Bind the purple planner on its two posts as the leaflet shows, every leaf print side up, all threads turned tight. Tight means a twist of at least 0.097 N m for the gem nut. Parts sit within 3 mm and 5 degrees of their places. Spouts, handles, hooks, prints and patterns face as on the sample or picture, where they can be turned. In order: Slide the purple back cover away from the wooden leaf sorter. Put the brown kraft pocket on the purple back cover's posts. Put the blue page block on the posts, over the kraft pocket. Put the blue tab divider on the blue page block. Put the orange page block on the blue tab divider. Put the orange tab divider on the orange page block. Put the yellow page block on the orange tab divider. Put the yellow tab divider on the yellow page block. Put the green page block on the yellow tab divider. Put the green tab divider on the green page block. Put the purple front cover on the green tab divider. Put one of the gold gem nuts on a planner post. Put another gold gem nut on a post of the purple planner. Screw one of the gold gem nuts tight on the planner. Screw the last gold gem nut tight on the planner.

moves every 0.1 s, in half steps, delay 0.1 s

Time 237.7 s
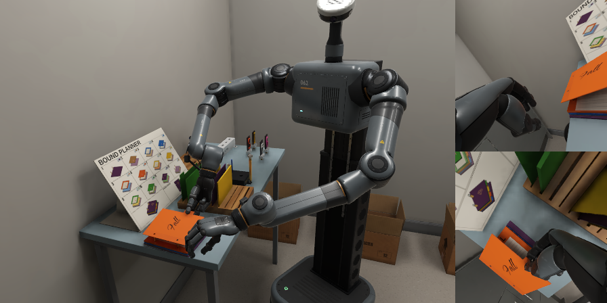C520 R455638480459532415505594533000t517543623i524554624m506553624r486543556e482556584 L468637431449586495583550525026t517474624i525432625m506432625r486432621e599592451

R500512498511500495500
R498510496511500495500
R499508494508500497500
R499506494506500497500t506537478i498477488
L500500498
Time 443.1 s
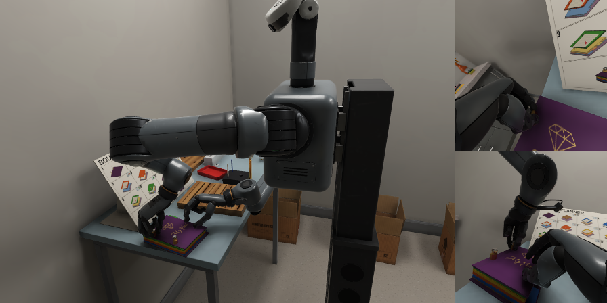C520 R459643474440572467420448532018t517530623i525565625m506565625r487540566e559606553 L428645462500600500594500535006t517465623i525442624m506443624r486457556e445546401

L496500500502606500500
L496500500502606500500t501487496i500505499m500505498
L496498500502606500500t500496499i500502500m500502500
L496498502502602500500t500501500i500500499m500499500e512454483
L496500502502584500500t500501500i500499499m500499500
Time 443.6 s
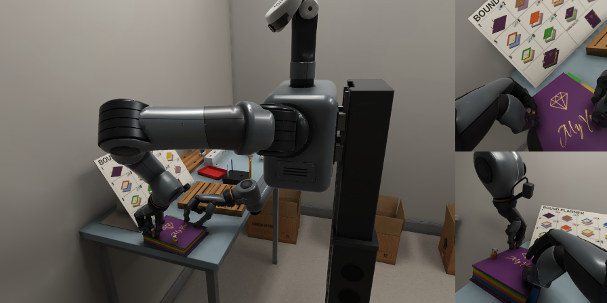C520 R459643474440573467420448532019t517530623i525565625m506565625r487540566e559606553 L429645462500600499580500440008t517466623i525441624m506442624r486457556e448534385

L496500502502560498500t500502500m500498500
L496500502502532498500t500502500i500498500m500498500
Lt500505500i501494501m500493500r500501502
L498500502500500500500t500505500r500501505
Lr500503506
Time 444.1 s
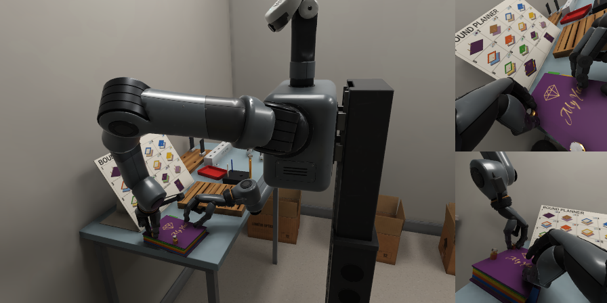C520 R459643474440573467420449532019t517530623i525565625m506565625r487540566e559606553 L428645462500600500552500415017t517470624i525436624m506437624r487458557e449526389

Lt500502500r500502506
L498502500500496500500m500499500r500501505
L498502500500478500500r500500504
L498500500500454498500e501536468
L496500500500426498500e499546474
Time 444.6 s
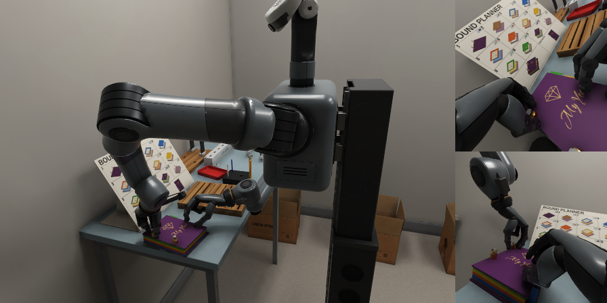C520 R459643474440573467420449532019t517530623i525565625m506565625r487540566e559606553 L428645462500600500562500421023t517473624i525434624m506434624r487460566e449528387

L496500502500404500500
L498502504498394500500
L498502504498392500500e482548559
L498502502498392500500
L498502502498392500500
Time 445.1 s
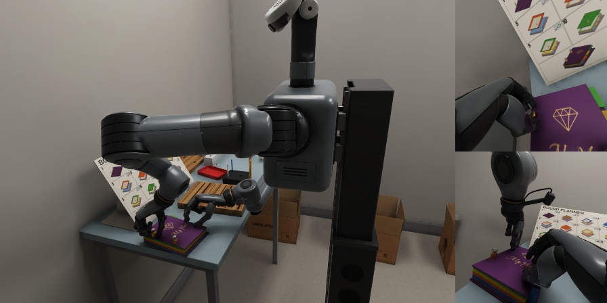C520 R459643474440573467420448532019t517530623i525565625m506565625r487540566e559606553 L428644462500600501600500500023t517473624i525434624m506433624r487460566e447541390

L498502502498392500500
L498502502498392500500
Rt493477502 L498502502498394500500
L500502500498392498500
L500502500500394498500
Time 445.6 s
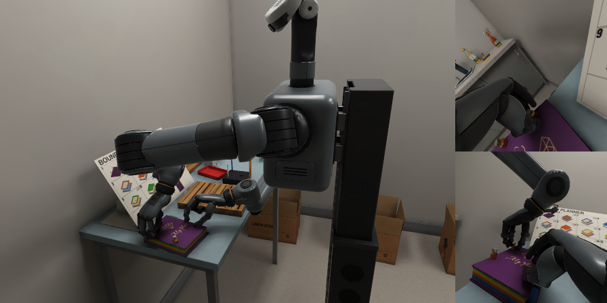C520 R459643474440573467420448532019t517530623i525565625m506565625r487540566e559606553 L428644462500600500553500585023t517473624i525434624m506433624r487460566e446554405

L498502498500394500500
L496504498498394500500e510530525
L498502498498392498500
L498500500500394500500
L498502500500396500500
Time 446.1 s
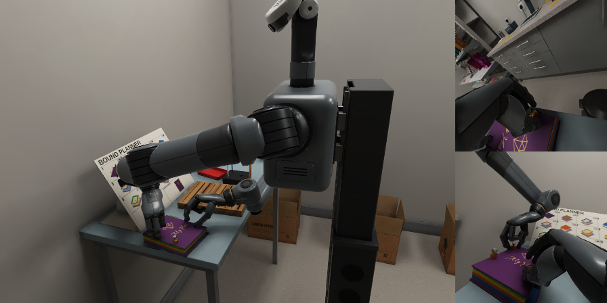C520 R459643474440573467420448532018t517530624i525565625m506565625r487540566e559606553 L428644462500600500465500594023t517473624i525434624m506433624r487460566e448564413

Rt492476500 L498502498500394500500
L498502498500392500500t500497500i500502500m500502500
L498502498500394500500t500495500i500504500m500505500
L498502498500398500500t500495500i500505500
L498500498500416500500t500495500i500505500m500505500
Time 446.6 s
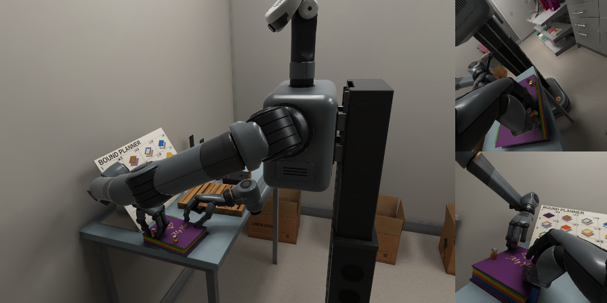C520 R459643474440573467420449532019t517529623i525565625m506565625r487540566e559606553 L428644462500600500401500512017t517470624i525437625m506437624r487460566e450573404

L498500500500438500500t500496500i500505500m500505500
L500500502500468500500t500496500i500505500m500505500
L500502502500490500500t500500499i500501500m500501500
Lt501493498i500503499m500502499r500500499
Lt502486495i500506497m500505497r500500497
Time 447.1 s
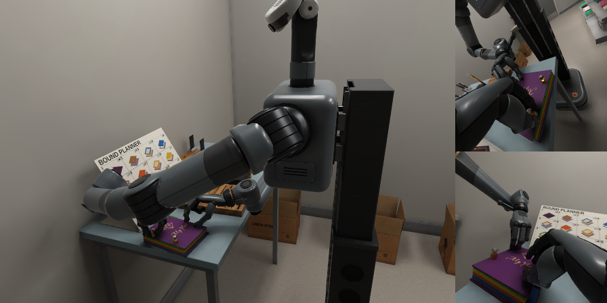C520 R459643474440573467420448532019t517530623i525565625m506565625r487540566e559606553 L428644462500600500404500474010t517468624i525441625m506441625r487460566e452576393

Lt502481494i499509497m500507496
Lr500500497
L498500502500512500500m500507497r500500497
Rt493477502 L498500502502534500500r500500497
L500500502502560500500i499509497r500500497
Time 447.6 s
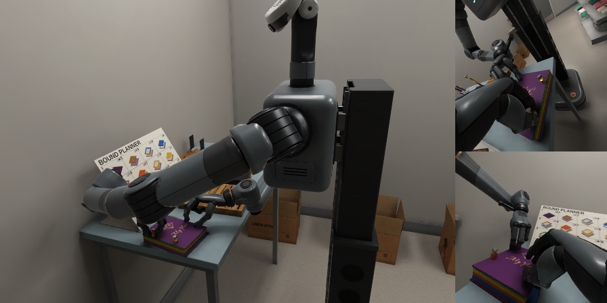C520 R459643474440573467420448532019t517529623i525565625m506565625r487540566e559606553 L428645462500600500402500480006t517464623i525442625m506442624r487460562e452575394

L500502502500586500500
L498502502500604500500r500499497
L498500502500608500500
Rt493477501 L498502502500608502500
L498502502500608502500t500484494r500499499
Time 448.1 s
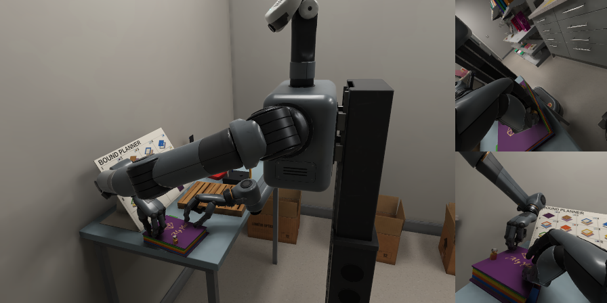C520 R459643474440572467420449532019t517530624i525565625m506565625r487540566e559606553 L428644462500600501415500553006t518464623i525442625m506443624r487459558e450570409

L498502502500610502500
L498502502500608500500
L498500502500608500500r500499499
Rt493477500 L498500502500606502500
L498500502500606502500
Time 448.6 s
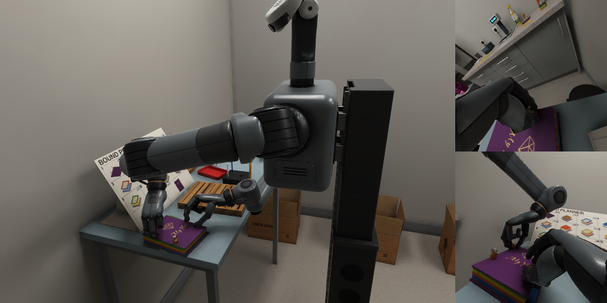C520 R459643474440572467420448532019t517530624i525565625m506565625r487540566e559606553 L428645463500600501511499599006t517464623i525442625m506442624r486458557e447560412

L498500502500606500500
L498500502500606500500
L496500502502606500500
L496500504502606500500i499512495m500504498
L495500506502608500500i499514495m500501500
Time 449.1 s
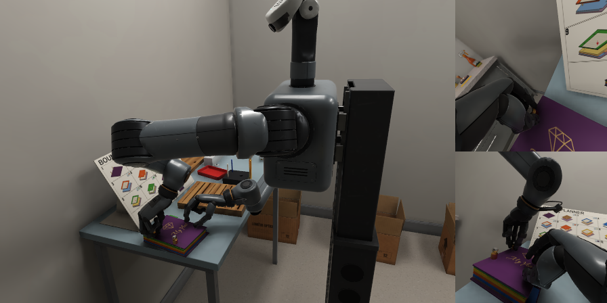C520 R459643474440573467420448532018t517530622i525565625m506565625r487540566e559606553 L428645462500600500589500546008t517466623i525436626m506447622r486457556e445547403

L497500506502608500500t502485495i499517494m500501499
Rt495476502 L501500508502610498500t504488496i499513496m500503499
L507500509502610498500t503494498i499511496m500502499r500500501e515454451
R502520500t497477503 L513500509502608496500t501505502i500504498m500496501r500501504e513452473
L515500510502598496500t499517504i500498499m500489502r500503507e510450497
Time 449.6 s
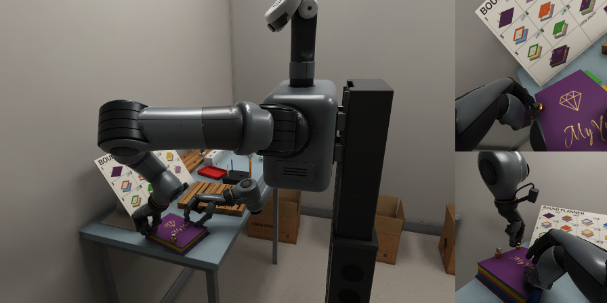C520 R459643474440573467420449531020t514529622i525565625m506565625r487540566e559606553 L427645461498600499586501449000t518452619i525439625m506446622r486457557e448535388

Rt498479502 L511500509504576496500t499520504i501494500m500488502r500501506e505464513
L513500511505550494500i501495500r500500506e500480518
Rt498479502 L511500511502522496500i500496500r500500504
hold
Rt496481502
